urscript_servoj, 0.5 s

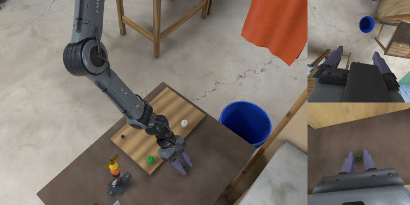R joints 52 49 -116 73 15 -24 -79, 543 -383 19, 71 0 -70, 1 -100 0, 29. L joints 139 -9 130 78 74 52 -149, 541 374 591, 0 0 -100, 0 -100 0, 94. Torso joints 646. Base. Camera 710 -742 1040, -37 40 -84, 74 68 0
servoj([0.9028, 0.8517, -2.0312, 1.2690, 0.2582, -0.4220, -1.3816]) # right
rq_move(177) # right
servoj([2.4211, -0.1645, 2.2606, 1.3640, 1.2951, 0.9146, -2.5966]) # left
rq_move(0) # left
set_torso([0.646])
set_base([0.000, 0.000, 0.0000])

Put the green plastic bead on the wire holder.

servoj([0.9025, 0.8496, -2.0296, 1.2665, 0.2563, -0.4218, -1.3812]) # right
rq_move(231) # right
